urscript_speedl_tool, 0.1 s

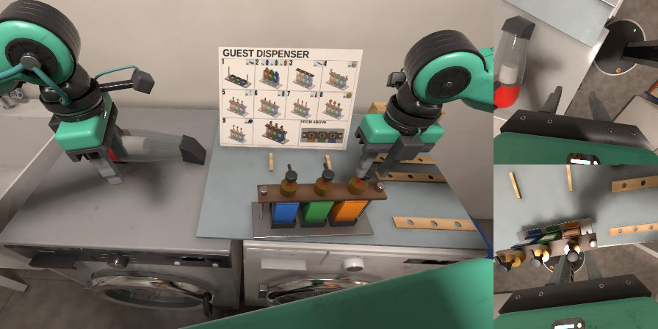R 248 353 288, -1 100 -1, 100 1 2, 34. L -233 317 271, 0 100 0, 22 0 -97, 54. Base. Camera 569, 0 76 65, 100 0 0

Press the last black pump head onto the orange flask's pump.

speedl(in_tool([0.033, 0.189, -0.050, 0.00, 0.00, 0.00]), a=5) # right
rq_move(176) # right
speedl(in_tool([0.000, 0.000, 0.000, 0.00, 0.00, 0.00]), a=5) # left
rq_move(130) # left
set_base([0.000, 0.000, 0.00])
